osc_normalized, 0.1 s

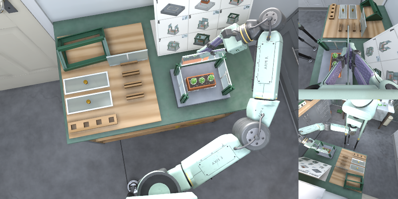R 698 -211 215, -9 73 -68, 99 12 0, 2. Base. Camera 354 26 1035, 22 -2 -98, -7 -100 1

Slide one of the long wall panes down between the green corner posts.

[0.001, -0.004, -0.015, 0.007, -0.001, 0.000, 1.00, 0.000, 0.000, 0.000]
